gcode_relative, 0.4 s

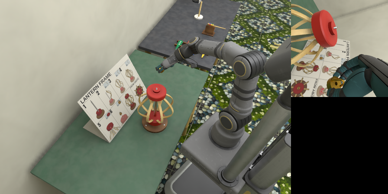R 486 5 295, 51 1 -86, 20 97 13, 20, tips 13 22 104, 20 55 105, 4 53 105. Base. Camera -57 639 1066, 46 -44 -77, -69 -72 0

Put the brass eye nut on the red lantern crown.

G91 G1 X-41.1 Y61.6 Z23.1 A-2.5 B10.5 C12.1 S5.4
